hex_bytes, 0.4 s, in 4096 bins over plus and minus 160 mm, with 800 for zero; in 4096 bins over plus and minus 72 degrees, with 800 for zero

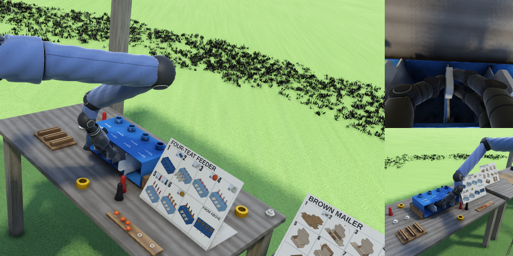R -254 1004 1715, 34 83 43, -73 -5 68, 6, tips 0 -14 175, 15 14 177, -15 14 178. Base. Camera 1093, 6 43 90, 99 -14 0

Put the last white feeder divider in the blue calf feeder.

7F6805806800800800F468006C089080091F87D800921880800800800
